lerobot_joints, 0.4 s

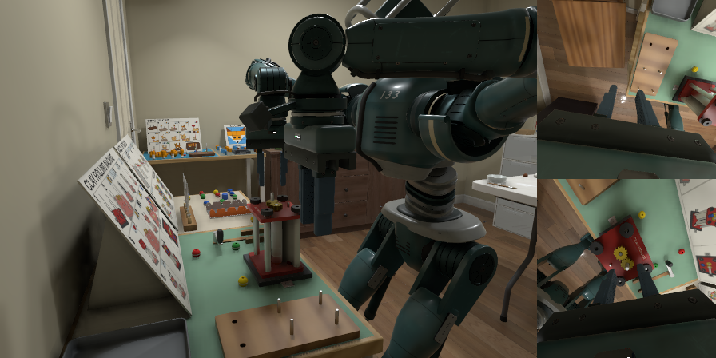R joints 112 6 -101 90 -68 81 6, 408 52 207, 0 1 -100, 96 -26 0, 36. L joints 125 63 -119 96 -75 91 28, 454 370 227, 0 0 -100, -2 -100 0, 33. Torso joints 366. Base. Camera 633 746 372, -29 -93 -22, -95 30 -1
{"right_j1.pos": 111.5, "right_j2.pos": 5.9, "right_j3.pos": -101.1, "right_j4.pos": 90.2, "right_j5.pos": -68.5, "right_j6.pos": 81.2, "right_j7.pos": 5.9, "right_grip.pos": 33, "left_j1.pos": 125.3, "left_j2.pos": 63.1, "left_j3.pos": -119.4, "left_j4.pos": 95.9, "left_j5.pos": -74.6, "left_j6.pos": 91.5, "left_j7.pos": 27.9, "left_grip.pos": 30, "t1.pos": 365.7, "forward.pos": 0.0, "left.pos": 0.0, "turn_left.pos": 0.0}

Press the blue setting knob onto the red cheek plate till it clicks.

{"right_j1.pos": 115.0, "right_j2.pos": 22.6, "right_j3.pos": -107.0, "right_j4.pos": 104.1, "right_j5.pos": -69.1, "right_j6.pos": 78.2, "right_j7.pos": 23.2, "right_grip.pos": 33, "left_j1.pos": 125.4, "left_j2.pos": 63.1, "left_j3.pos": -119.3, "left_j4.pos": 95.8, "left_j5.pos": -74.6, "left_j6.pos": 91.6, "left_j7.pos": 28.0, "left_grip.pos": 30, "t1.pos": 364.5, "forward.pos": -0.1, "left.pos": 0.0, "turn_left.pos": 0.0}
